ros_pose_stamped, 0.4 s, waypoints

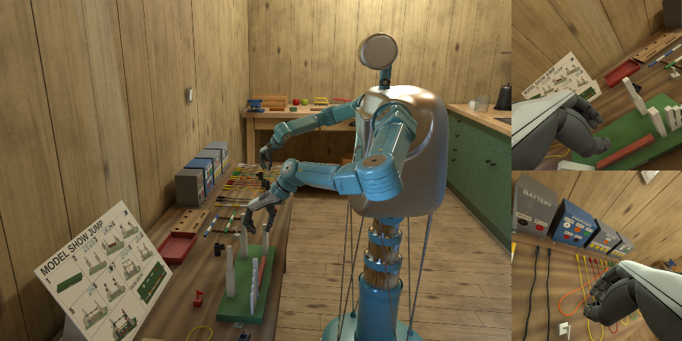R 512 -397 163, 0 0 -100, 71 -71 0, 20, tips 15 29 124, 21 64 126, 4 64 126. L 448 326 184, 1 -8 -100, -99 -14 0, 27, tips 15 -26 124, 21 -68 126, 4 -68 126. Base. Camera 299 1432 725, 14 -94 -30, -99 -14 -1
right_pose: {position: {x: 0.5119, y: -0.3974, z: 0.1632}, orientation: {x: 0.924, y: 0.383, z: 0.002, w: 0.001}}
right_gripper: {position: 0.0202}
right_thumb: {thumb_x: 0.0149, thumb_y: 0.0291, thumb_z: 0.1243}
right_index: {index_x: 0.0210, index_y: 0.0643, index_z: 0.1258}
right_middle: {middle_x: 0.0038, middle_y: 0.0645, middle_z: 0.1256}
left_pose: {position: {x: 0.4479, y: 0.3257, z: 0.1837}, orientation: {x: 0.755, y: -0.654, z: 0.029, w: 0.024}}
left_gripper: {position: 0.0272}
left_thumb: {thumb_x: 0.0149, thumb_y: -0.0257, thumb_z: 0.1242}
left_index: {index_x: 0.0209, index_y: -0.0679, index_z: 0.1258}
left_middle: {middle_x: 0.0042, middle_y: -0.0678, middle_z: 0.1257}
base: {forward: 0.0000, left: 0.0000, turn_left: 0.000}

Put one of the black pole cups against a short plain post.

right_pose: {position: {x: 0.5121, y: -0.3974, z: 0.1631}, orientation: {x: 0.921, y: 0.389, z: -0.001, w: -0.003}}
right_gripper: {position: 0.0206}
right_thumb: {thumb_x: 0.0146, thumb_y: 0.0287, thumb_z: 0.1243}
right_index: {index_x: 0.0215, index_y: 0.0647, index_z: 0.1258}
right_middle: {middle_x: 0.0038, middle_y: 0.0650, middle_z: 0.1256}
left_pose: {position: {x: 0.4474, y: 0.2335, z: 0.1959}, orientation: {x: 0.784, y: -0.615, z: 0.068, w: 0.053}}
left_gripper: {position: 0.0271}
left_thumb: {thumb_x: 0.0149, thumb_y: -0.0258, thumb_z: 0.1242}
left_index: {index_x: 0.0218, index_y: -0.0681, index_z: 0.1258}
left_middle: {middle_x: 0.0043, middle_y: -0.0679, middle_z: 0.1257}
base: {forward: 0.0005, left: 0.0001, turn_left: 0.000}
